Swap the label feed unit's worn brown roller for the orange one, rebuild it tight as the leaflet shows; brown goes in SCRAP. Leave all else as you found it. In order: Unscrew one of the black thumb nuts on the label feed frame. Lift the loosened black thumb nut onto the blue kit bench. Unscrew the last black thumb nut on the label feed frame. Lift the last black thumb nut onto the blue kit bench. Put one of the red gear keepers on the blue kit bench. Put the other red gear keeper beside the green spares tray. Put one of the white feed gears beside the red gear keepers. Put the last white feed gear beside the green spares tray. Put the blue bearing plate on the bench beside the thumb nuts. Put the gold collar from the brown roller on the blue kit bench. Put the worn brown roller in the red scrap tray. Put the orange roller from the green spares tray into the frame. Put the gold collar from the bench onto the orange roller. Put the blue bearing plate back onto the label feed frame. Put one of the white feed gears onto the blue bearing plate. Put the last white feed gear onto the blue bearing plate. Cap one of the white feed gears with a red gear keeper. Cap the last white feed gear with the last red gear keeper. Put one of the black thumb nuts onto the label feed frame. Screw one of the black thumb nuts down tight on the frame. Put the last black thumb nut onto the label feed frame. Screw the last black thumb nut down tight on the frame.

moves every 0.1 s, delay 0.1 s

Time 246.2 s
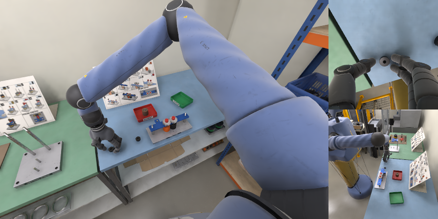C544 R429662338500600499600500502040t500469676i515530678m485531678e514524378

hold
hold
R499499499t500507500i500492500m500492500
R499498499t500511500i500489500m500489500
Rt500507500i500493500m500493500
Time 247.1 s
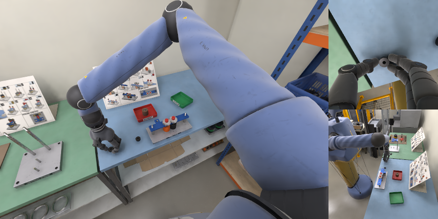C544 R428662338500600500600500502023t500477676i515522678m485522678e514524378

Rt500506498m500494498
Ri500495499
hold
Rm500495499
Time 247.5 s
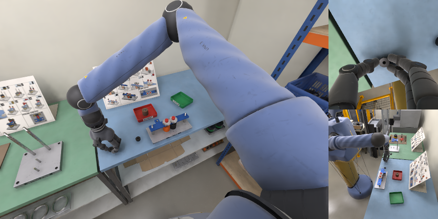C544 R428662338500600500600500502020t500478676i515521677m485521677e514524378

hold
R500497499
R502488499
R505478501501498500500e508482498
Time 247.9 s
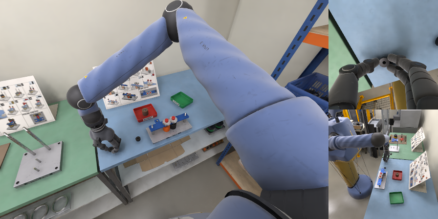C544 R429662338500600500600500502020t500478676i515521678m485521678e514524378

R516473506501491500500e521475500
R528473511500483500500e533474502
R539473515499477500500e545474503
R544472518500475500500
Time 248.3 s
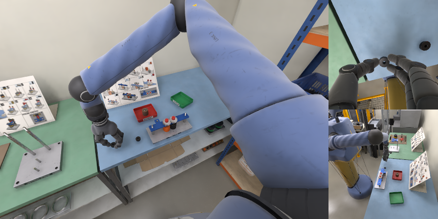C544 R435652341500600501599500514020t500478676i515521678m485521678e523515378

R546471519500474499500
R545470518500474499500
R545471518500474499500e554474494
R545472518500474499500e556475492
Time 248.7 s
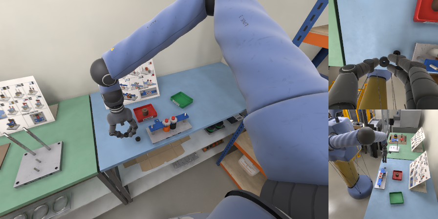C544 R454640349499600501587500549020t500478676i515521678m485521678e545503378

R546477519500474499500e554480491
R545484519500475499500e551487491
R540495516500478499500e543496494
R532503513500481499500e533502497
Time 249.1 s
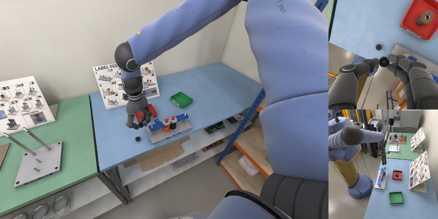C544 R473631358499600500563500578020t500478676i515521678m485521678e567494374

R523508509500486499500e521506499
R514508506500492499500
R507505502500496499500
hold
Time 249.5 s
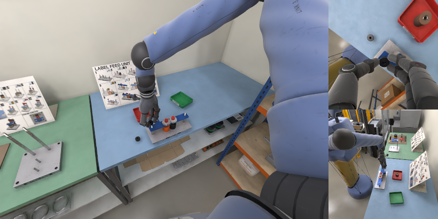C544 R484634362500600500545500589020t500478676i515521678m485521678e577495373

hold
hold
hold
hold
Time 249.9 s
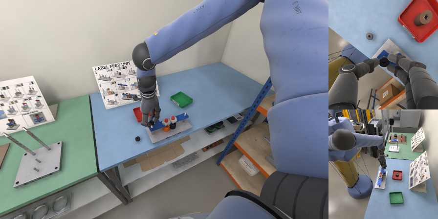C544 R484635363500600500544500590020t500478676i515521678m485521678e578495374

hold
R499503499
R500507499
R500508499
R499507499
R499504498
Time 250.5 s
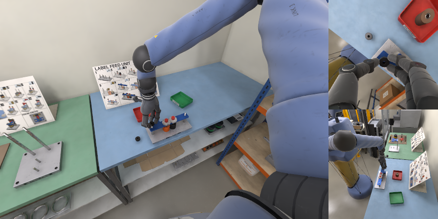C544 R485637363500600500544500590020t500478676i515521678m485521678e577497374

hold
hold
hold
R500503499
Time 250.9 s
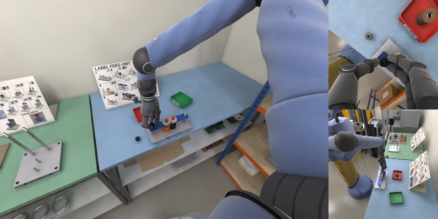C544 R485638363500600500544500590020t500478676i515521678m485521678e577498375

R500507499
R499506499
hold
hold
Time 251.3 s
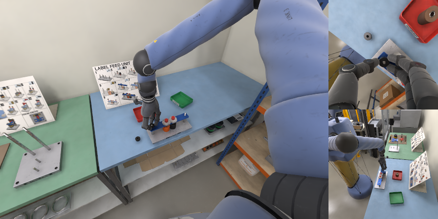C544 R485641363500600500544500590020t500478676i515520678m485520678e576500376

R499499499500520500500e504505502
R498499499500540500500
R498500499500549500500e504509503
R498499500501550500500
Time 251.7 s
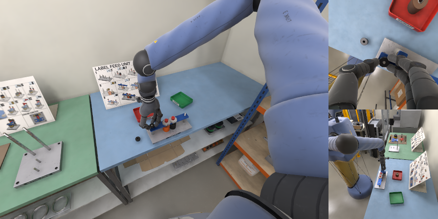C544 R484641363500600500573500568020t500478676i515520678m485521678e577501376

R498499500501550500500
R499499500500550500500e506511503
R499499500500549500500
R499499500500549500500e505508502
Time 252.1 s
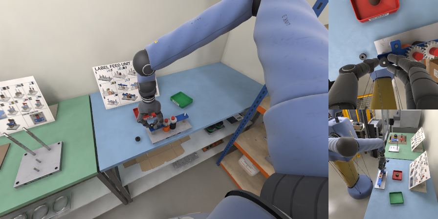C544 R484641363500600500600500503020t500478676i515520678m485521678e578504377

R499499500500550500500
R500499500500550500500
R500499500500549500500e506510502
R500499500500549500500
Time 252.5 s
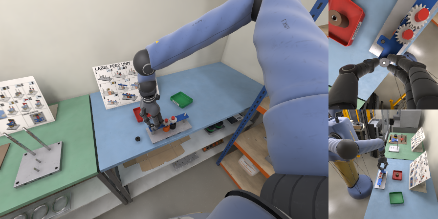C544 R484641364500600500577500436020t500479676i515521678m485521678e580508378

R500499500500550500500
R500499499500550500500e506510502
R500499499500550499500
R500499499500549499500e503508502
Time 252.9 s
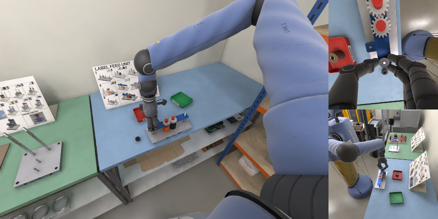C544 R485641364500600500516500401020t500479676i515521678m485521678e582511379

R500499499500549500500
R500499498500550500500e506508501
R500499498500550500500
R500499498500549499500e505508502
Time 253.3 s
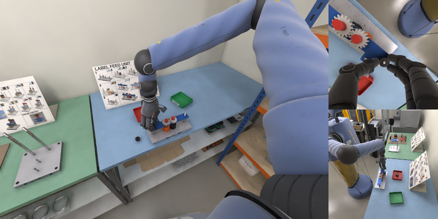C544 R485641364500600500446500416020t500479676i515521678m485521678e583514380

R500499498500549500500
R500499498500550500500e504508501
R500499498500550500500
R499499497500550499500e502508502
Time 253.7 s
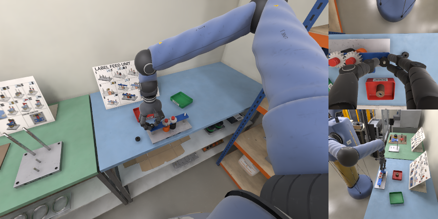C544 R485641364500600500404500472020t500479676i515521678m485521678e584517380

R499499497500550499500
R499499498500549500500e504508501
R499499498500537500500
R499499498500518500500
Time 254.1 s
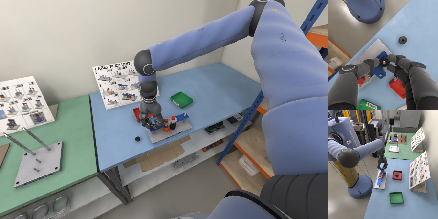C544 R485641363500600500409500541020t500478676i515520678m485521678e585520381

hold
hold
Rt500505499i500497499m500496499e500494498
R499498499500497500500t500501500i500499500m500499500e497484496
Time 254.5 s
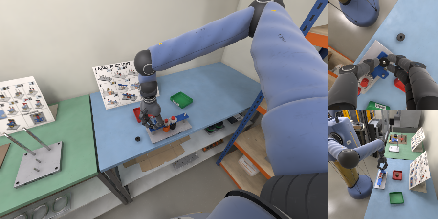C544 R485641363500600500412500548020t500478676i515520678m485521678e585521381

R499497499500483500500t500499500i500501500m500501500e496480495
R500497499500469500500t500498500i500502500m500503500
R500498500500460500500t500497500i500504500m500504500e501494498
R500499500500456500500t500496500i500505500m500505500
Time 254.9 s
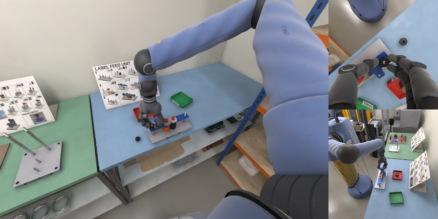C544 R486641363500600500402500520024t500476677i515522678m485522678e583514380

R499498500500453500500t500496500m500505500e500495499
R499498500500452500500t500497500i500503500m500503500e499492498
R499498500501452500500t500498500
R499499499501453500500e503505501
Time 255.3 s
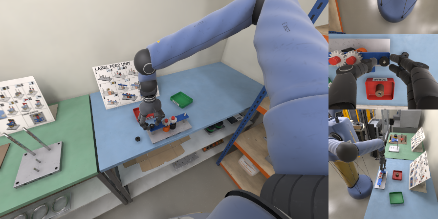C544 R485641364500600500411500454033t500472677i515527678m485527678e582511379

R498499500500452500500
R499499500500451500500e501500500
R498499499500451500500
R498498498500451500500e498493498
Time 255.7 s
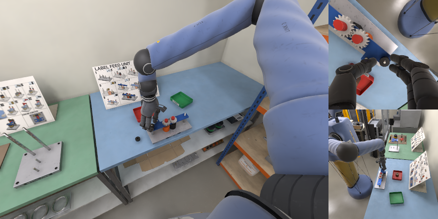C544 R485641364500600500462500407034t500471677i515527678m485527678e582511379

R498499499500451500500
R498498499500451500500e498493498
R498499499500452500500
R498499498500452501500e499494498
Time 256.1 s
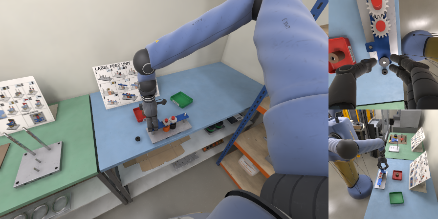C544 R485641364500600500532500405034t500471677i515527678m485527678e580507378

R498499498500451501500
R499498498501450500500
R499498498501450500500e497493498
R499498497500450500500
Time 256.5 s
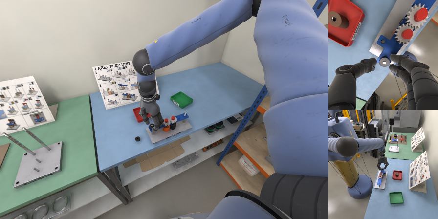C544 R484641364500600500586500450034t500471677i515527678m485527678e578504377

R499498497500450500500e498493497
R500499497500451500500
R500499498500451500500e497492497
R500499498500451500500
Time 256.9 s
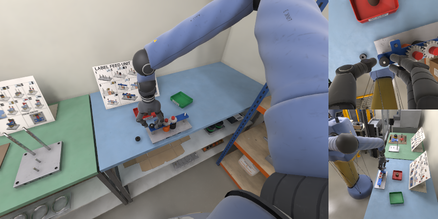C544 R484640363500600500598500519034t500471677i515527678m485527678e577500376

R500499497500451500500
R500498497500451500500e500495498
R500498498500456500500e499492497
R500498499500473500500
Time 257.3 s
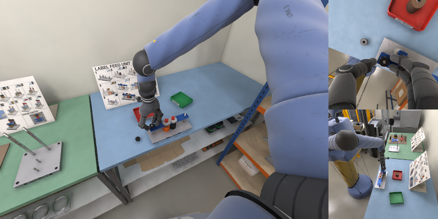C544 R484640363500600500562500579034t500471677i515527678m485527678e575497375

hold
hold
R499499499500500500500t500501500i500499500m500499500
R499500498t500505500i500495500m500495500
R499500498
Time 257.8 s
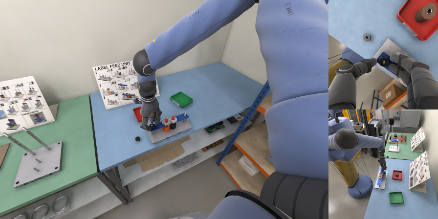C544 R484640363500600500549500587034t500471677i515527678m485527678e574496374

Rt500505500i500495500m500495500
R499500499t500505500i500495500m500495500
Rt500502500i500499500m500498500
R500500499500503500500t500504499i500497499m500497499
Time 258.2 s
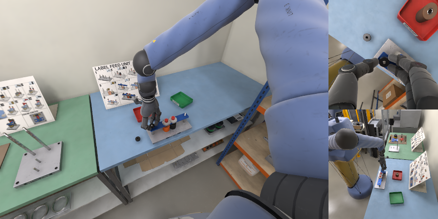C544 R484641363500600500549500587023t500477677i515522678m485522678e574496375

R499500499500520500500t500506497i500496498m500495498
R499500499500538500500e505509503
R499500500500547500500t500507498i500495499m500493498
R499499500500549500500t500507498i500494499
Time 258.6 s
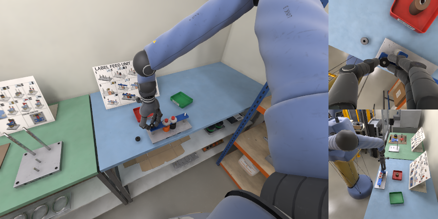C544 R484641363500600500571500571020t500479676i515521677m485521678e575498375

R499499500500549500500e505510503
R499499500500549500500
R499499500500549499500
R499500500500550499500e503509503
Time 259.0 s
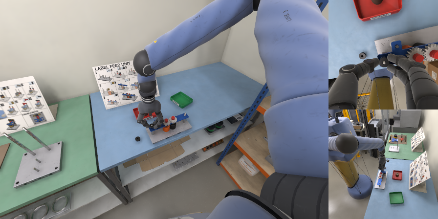C544 R484641363500600500600500508020t500478676i515520678m485521678e577501376

R499499500501551500500
R500499500501551500500
R500500500500550500500e507511503
R500499500500549500500
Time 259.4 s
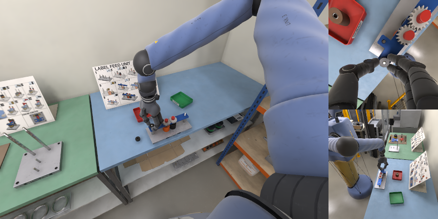C544 R484641364500600500579500439020t500479676i515520678m485521678e579505378

R500499499500549500500
R500499499500549500500e506510502
R500499499500549500500
R500499499500549499500e504508502
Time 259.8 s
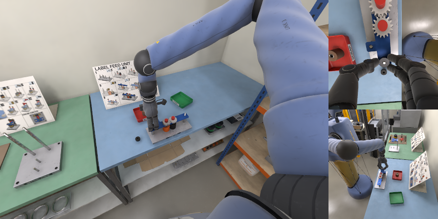C544 R485641364500600500520500402020t500479676i515520678m485521678e580508378

R500499499500549499500
R500499499500549500500e506510502
R500499498500549500500
R500499498500549500500e506509502
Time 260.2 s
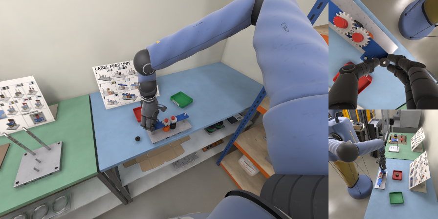C544 R485641364500600500451500413019t500479676i515520678m485521678e582511379

R500500498500549500500
R500499498500549500500e504506500
R500499498500549500500
R499499497500549499500
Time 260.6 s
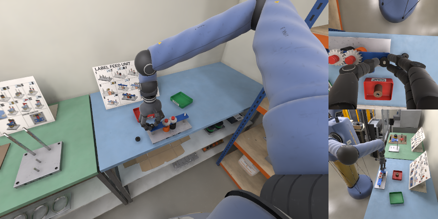C544 R485641364500600500406500466019t500479676i515520678m485521678e583514380

R499499497500549499500e503510503
R499499498500548500500
R499499498500534500500e504506501
R499499498500516500500
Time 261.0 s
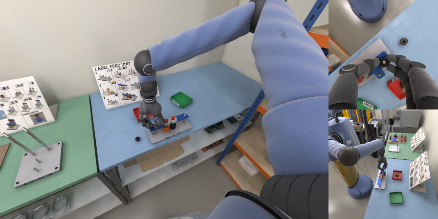C544 R485642363500600500407500536019t500478676i515520678m485520678e584518381

hold
hold
Rt500507498i500495498m500495498
R499498499500496500500t500503499i500498499m500498499
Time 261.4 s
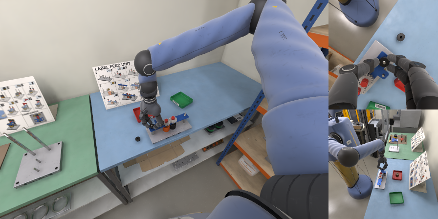C544 R485642363500600500412500548019t500478676i515520678m485520678e584518381

R500497499500480500500t500499500i500501500m500501500
R500497500500462500500t500498500i500502500m500502500e501494498
R500497500501453500500t500497500i500503500m500503500
R499498500501451500500t500496500i500503500m500504500e500493498
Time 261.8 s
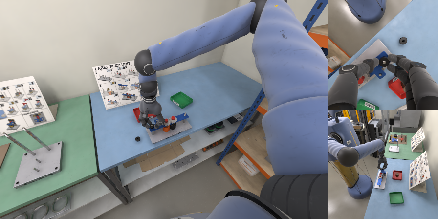C544 R485641363500600500403500523023t500477677i515522678m485522678e584517380

R499499499500451500500t500495500i500505500m500505500
R499499500500451500500e499494498
R499499500500451500500
R498498500500451500500
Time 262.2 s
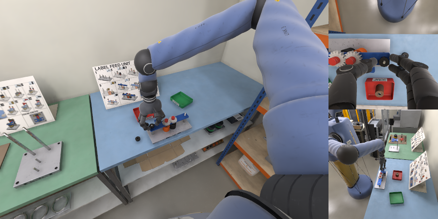C544 R485641364500600500412500453032t500472677i515526678m485526678e583513380

R498498499500451500500m500501500e499495499
R498498499501451500500
R499499499501451500500e498493498
R499499499500451500500
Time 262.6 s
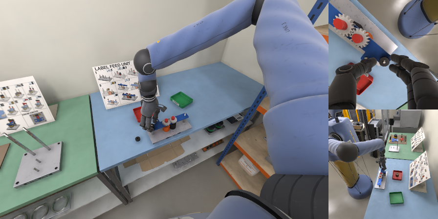C544 R485641364500600500464500407034t500471677i515528678m485527678e581511379

R498498499500452500500e498493498
R498498499500452500500
R498499498500451500500e499494499
R498499498500451500500
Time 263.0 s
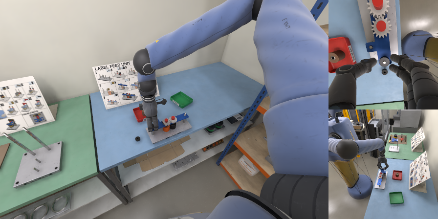C544 R485641364500600500533500406034t500471677i515528678m485528678e580507378

R498498498500451500500e498493498
R499499498500450500500
R499498498500449501500e499492497
R499498497500450501500
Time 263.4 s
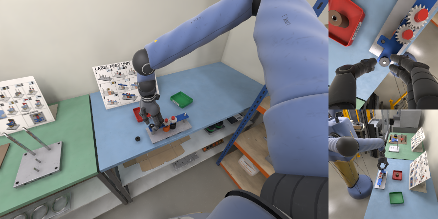C544 R484641364500600500587500451034t500471677i515528678m485528678e578504377

R500498497500451500500
R500499497500451500500e498495498
R499499498500451500500
R499499498500451500500e497491497
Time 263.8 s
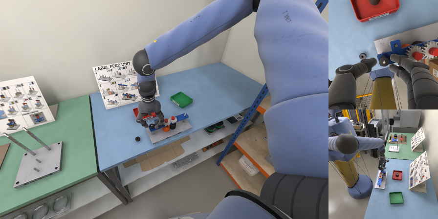C544 R484641363500600500598500521034t500471677i515528678m485528678e576501376

R500499498500451500500
R500498498500452501500
R501498498500466501500
R501499498500484500500e501498499
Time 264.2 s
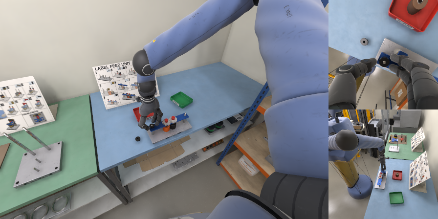C544 R484640363500600500560500580034t500471677i515528678m485528678e575497375

hold
hold
hold
hold
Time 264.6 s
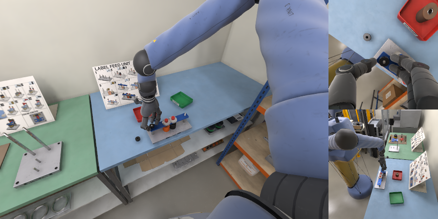C544 R484641363500600500548500588034t500471677i515528678m485528678e575496374

Rt500505500i500494500m500495500
R499500499
Rt500505500
R499500499t500505500i500495500m500495500
Rt500504500i500496500m500495500
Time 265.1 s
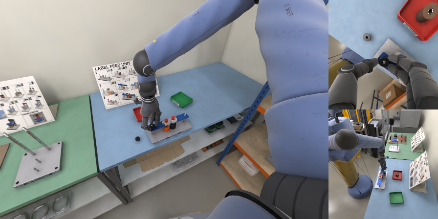C544 R484641363500600500549500587025t500476677i515523678m485523678e574496375

R500500498500504500500t500503499i500498499m500498499
R499500499500520500500t500505497i500496498m500497498
R499500499500538500500t500506497i500495498m500496498e504509503
R499500500501547500500t500505498i500496499
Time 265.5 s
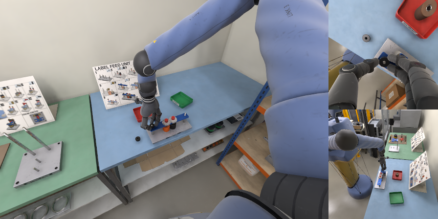C544 R484641363500600500558500581021t500478676i515521678m485522678e575497375

R499499500501549500500i500496499
R499499500500549500500t500506499i500496499m500496499e505510503
R499499500500549500500t500506498
R499499500500549499500
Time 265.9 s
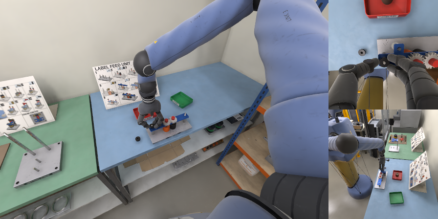C544 R484641363500600500597500525020t500478676i515520678m485521677e577501376

R499499500500549499500m500495499e506511504
R500499500500549500500
R500499499500549500500e506509502
R500499499500549500500
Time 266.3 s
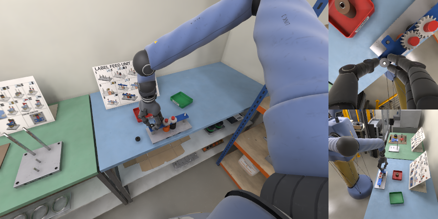C544 R484641364500600500590500455020t500479676i515520678m485522678e578505377

R500499499500549500500e505508502
R500499499500549500500
R500499499500549499500
R500499499500549499500e504509502
